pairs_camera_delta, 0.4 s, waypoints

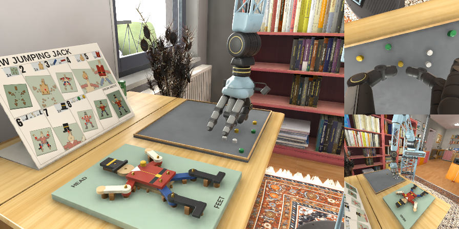R 233 32 982, 0 94 33, -68 24 -69, 19, tips 0 -22 158, 30 125 157, 0 20 161, -30 125 157. Base. Camera 421, -1 -94 -35

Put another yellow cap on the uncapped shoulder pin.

position x=+0 y=+22 z=+9 grip=+1 thumb thumb_x=+0 thumb_y=+0 thumb_z=+0 index index_x=+0 index_y=-1 index_z=+0 middle middle_x=+0 middle_y=-1 middle_z=+0 ring ring_x=+0 ring_y=+0 ring_z=+0 | base forward=+0 left=+0 turn_left=+0.0
